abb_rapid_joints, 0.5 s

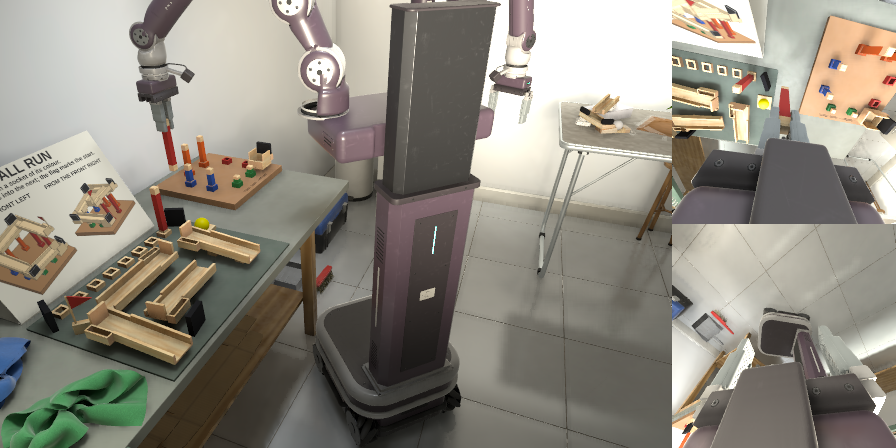R joints 83 6 31 127 -1 16 -14, 88 -434 221, 0 0 -100, -93 -36 0, 94. L joints 62 23 22 89 -1 45 -15, 253 559 274, -1 1 -100, 72 -69 -2, 15. Torso joints 727. Base. Camera -1008 606 690, 79 -33 -52, -39 -92 0
T_ROB_R: MoveAbsJ [83.4,6.1,30.6,127.3,-0.7,16.0,-13.5], vmax, fine, tool0;
T_ROB_R: g_MoveTo 94.0;
T_ROB_L: MoveAbsJ [61.9,23.4,21.8,89.3,-1.3,45.5,-14.9], vmax, fine, tool0;
T_ROB_L: g_MoveTo 15.3;
Set_torso [727.0];
Set_base [0.0,0.0,0.0];

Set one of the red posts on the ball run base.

T_ROB_R: MoveAbsJ [83.4,6.1,30.6,127.3,-0.7,16.0,-13.6], vmax, fine, tool0;
T_ROB_L: MoveAbsJ [45.6,26.4,24.1,88.7,-0.7,40.5,0.6], vmax, fine, tool0;
T_ROB_L: g_MoveTo 0.3;
Set_base [0.1,-0.2,0.0];
